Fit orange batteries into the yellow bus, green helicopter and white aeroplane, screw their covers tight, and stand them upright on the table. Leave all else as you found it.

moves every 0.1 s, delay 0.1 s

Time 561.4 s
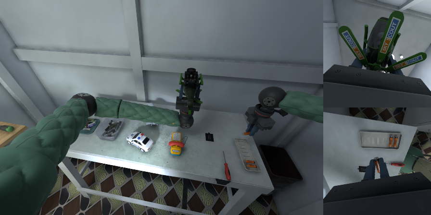C540 R611625359501600499521499402014e689555264 L533568372499400500401501516057e410593366 E509539

R478444522499485500500
R477444523499485499500
R477445523499485499500
R477444523499485500500e482479535
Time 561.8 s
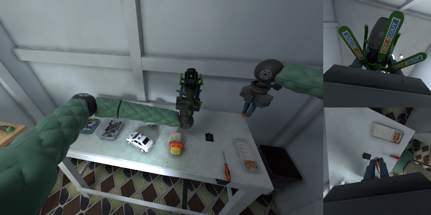C540 R601602369502600497543497410013e683548278 L533569372499400500401501516057e410594366 E509539

R478445522500486500500e480476534
R477444522500485500500
R477445522500485500500
R477446522499485500500
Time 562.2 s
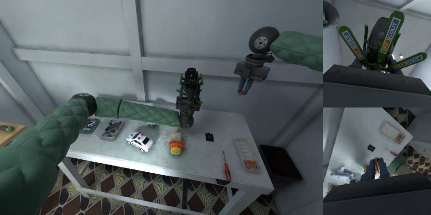C540 R592578379502600497562496422013e676537291 L533568372499400500401501516057e411594366 E509539

R472447519499484499500e472477535
R464451514500483499500e470475534
R452463502500483500500e470476531
R445476492499483500500e470474527
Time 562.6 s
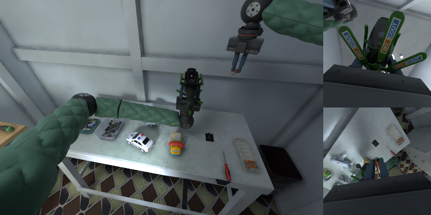C540 R579557386503600497579495439013e664526303 L533569372499400500401501516057e411593366 E509539

R441485485499484500500e470477526
R439490481500485500500e469486528
R439493481500485500500e468494530
R438494481499485500500e465495531
